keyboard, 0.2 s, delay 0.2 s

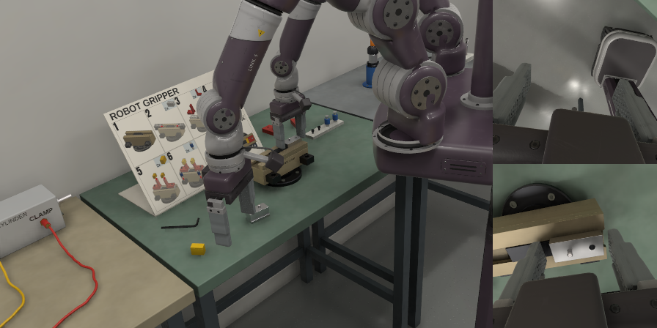R 50 665 1359, 1 100 1, 76 -1 65, 72. L -84 558 810, 0 100 0, 43 0 90, 94. Base. Camera 764, -6 47 88, 99 12 0

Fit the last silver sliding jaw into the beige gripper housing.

R> a5 r23 s11
